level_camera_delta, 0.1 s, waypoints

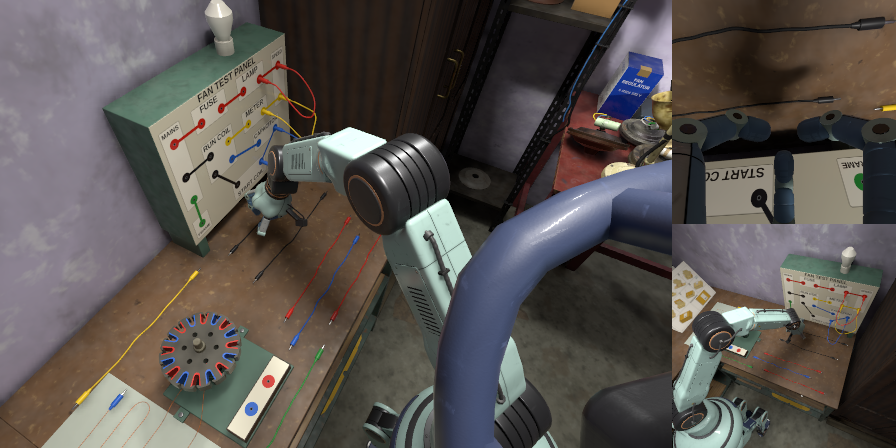R -151 748 623, -33 93 17, -87 -22 -45, 27, tips 0 -21 133, 18 11 132, -19 11 133. Base. Camera 852, 4 77 63, 100 -5 0

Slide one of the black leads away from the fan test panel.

R472506485510458477499i501500500m500500500 B500500500
